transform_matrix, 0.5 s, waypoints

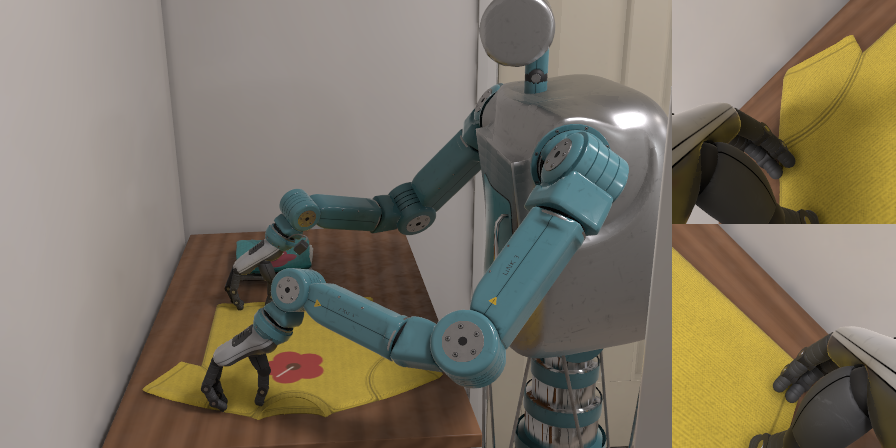R 601 -193 16, 1 0 -100, 100 1 1, 44, tips 15 17 125, 21 76 126, 4 76 125. L 598 189 16, 0 0 -100, -100 -1 0, 43, tips 15 -17 124, 22 -76 126, 4 -75 125. Base. Camera 458 1301 683, -2 -95 -32, -100 3 -3
right matrix: -0.007 1.000 0.005 0.601 1.000 0.007 0.001 -0.193 0.001 0.005 -1.000 0.016; gripper: 0.044; thumb: 0.015 0.017 0.125; index: 0.021 0.076 0.126; middle: 0.004 0.076 0.125
left matrix: 0.008 -1.000 0.005 0.598 -1.000 -0.008 -0.002 0.189 0.002 -0.005 -1.000 0.016; gripper: 0.043; thumb: 0.015 -0.017 0.124; index: 0.022 -0.076 0.126; middle: 0.004 -0.075 0.125
base: 0.000 0.000 0.000

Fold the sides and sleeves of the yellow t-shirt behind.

right matrix: 0.000 1.000 0.000 0.601 1.000 0.000 0.000 -0.193 0.000 0.000 -1.000 0.012; gripper: 0.022; thumb: 0.015 0.027 0.124; index: 0.021 0.062 0.125; middle: 0.004 0.066 0.125
left matrix: 0.000 -1.000 0.000 0.597 -1.000 0.000 -0.001 0.189 0.001 0.000 -1.000 0.011; gripper: 0.026; thumb: 0.015 -0.025 0.125; index: 0.021 -0.064 0.125; middle: 0.004 -0.066 0.125
